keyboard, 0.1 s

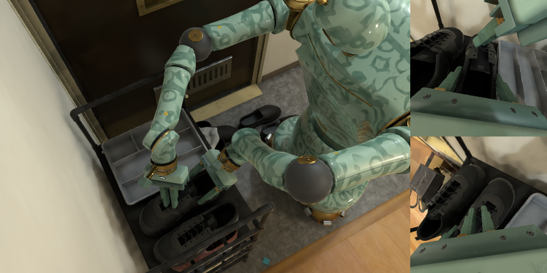R -117 973 301, 5 86 -51, -95 19 24, 14. L -48 996 348, -70 60 -39, -49 0 87, 72. Camera 1680, -2 89 46, 100 2 0

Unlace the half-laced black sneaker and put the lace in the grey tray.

R> x14 L> x10
